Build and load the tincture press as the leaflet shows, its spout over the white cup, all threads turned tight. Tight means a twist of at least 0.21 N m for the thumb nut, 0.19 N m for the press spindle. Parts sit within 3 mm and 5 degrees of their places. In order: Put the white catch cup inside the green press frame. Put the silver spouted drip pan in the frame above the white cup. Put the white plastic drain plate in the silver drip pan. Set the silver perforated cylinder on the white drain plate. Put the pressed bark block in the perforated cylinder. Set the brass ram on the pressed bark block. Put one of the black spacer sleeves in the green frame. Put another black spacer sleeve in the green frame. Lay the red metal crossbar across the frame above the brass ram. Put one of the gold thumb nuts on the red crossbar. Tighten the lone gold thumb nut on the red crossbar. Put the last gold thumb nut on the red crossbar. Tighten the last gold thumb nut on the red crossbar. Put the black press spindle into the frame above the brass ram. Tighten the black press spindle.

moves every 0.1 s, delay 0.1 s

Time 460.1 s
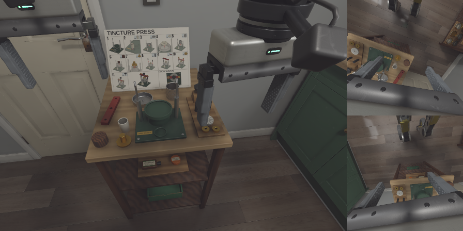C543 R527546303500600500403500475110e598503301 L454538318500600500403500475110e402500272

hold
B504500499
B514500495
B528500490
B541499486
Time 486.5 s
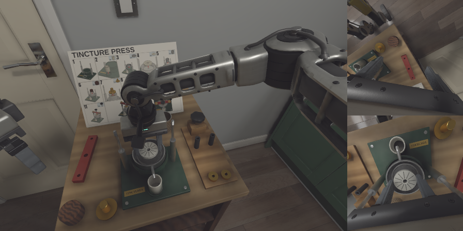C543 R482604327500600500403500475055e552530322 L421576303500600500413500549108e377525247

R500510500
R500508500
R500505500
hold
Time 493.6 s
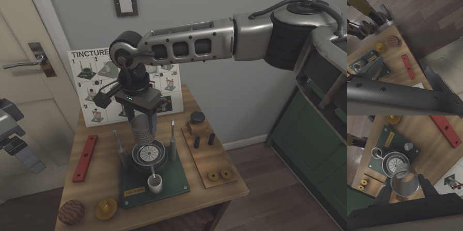C543 R480586333500600501414499551064e549520321 L421575303500600500413500549108e377525247

R506512485
R503508494
hold
R500500500
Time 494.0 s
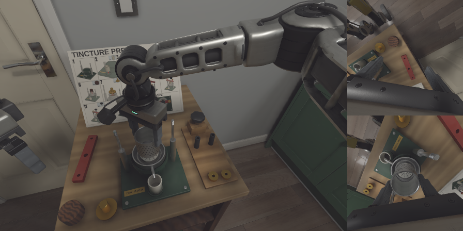C543 R483590327500600500414500551064e553521321 L421576303500600500413500549108e377525246

hold
R499501500
R499505500
R500509500
R500509500
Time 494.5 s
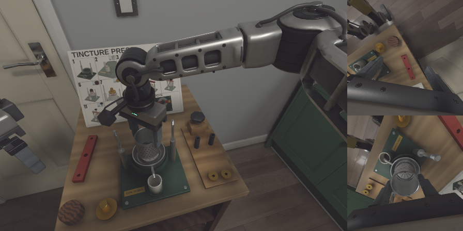C543 R482592327500600500414500551064e553522321 L421576303500600500413500549108e377525247

R500508500
R500509500
R500511500
R500509500
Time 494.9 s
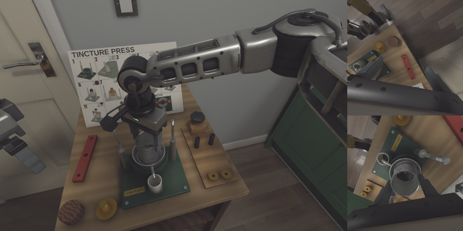C543 R482596327500600500414500551064e553524322 L421575303500600500413500549108e377525247

R500506500
hold
hold
hold
R500500500500500500514
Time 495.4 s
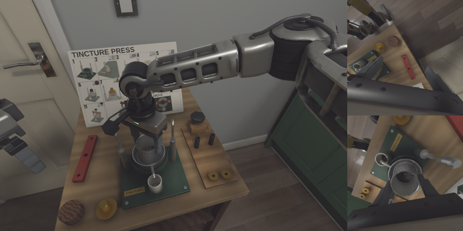C543 R482598327500600500414500551064e552525322 L421576303500600500413500549108e377525247

hold
hold
hold
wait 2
R500490500 L502506498500499500497
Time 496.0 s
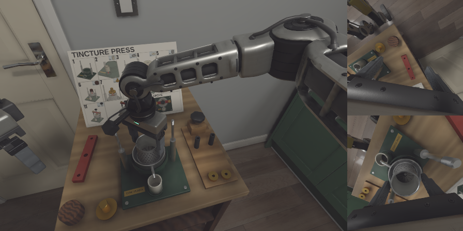C543 R482598327500600500414500551078e552525322 L421576303500600500413500549108e377525247

R500479500 L505514495500498500490
R500467500 L509524491500496500500
R501459500 L512531487500494500493
R507453501 L513536485500494500500
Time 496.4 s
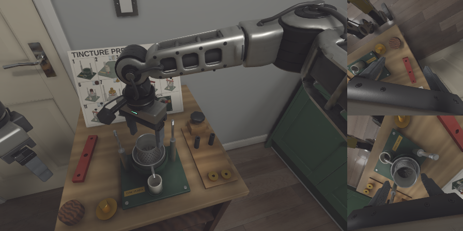C543 R482587327500600500414500551078e553521321 L424583300500600500411500545090e376527246

R517455502 L514539485500494500493
R532466505 L514541486500494500500
R545480507e543489492 L514541487500494499493e503513503
R551491508e548495490 L512538489500494499500
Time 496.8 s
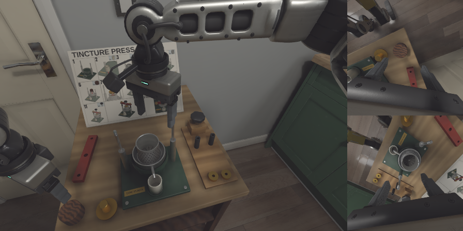C543 R490572328500600500414499551078e562513320 L429598295499600500407500538084e377534247

R553497507e548501487 L508534491500493500496
R554500507e548505484 L504526495500494500500
R553501508e546506481 L502517498500496500500
R553501508 L501508500
